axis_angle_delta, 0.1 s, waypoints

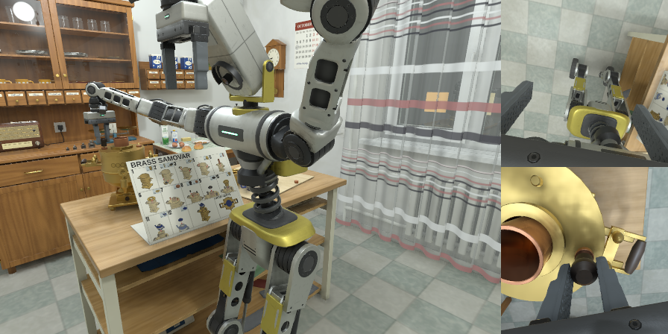R 283 -716 300, 0 0 -100, 98 19 0, 27. L 307 148 528, 0 0 -100, 0 -100 0, 110. Base. Camera 559 662 524, -59 -76 -27, -79 62 -1

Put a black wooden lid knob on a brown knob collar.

right position: 0.0 0.0 -0.4; rotation: -0.99 -0.10 0.03 0.4; gripper: 0.0
left position: 0.0 0.1 0.0
base: -0.1 0.0 0.0
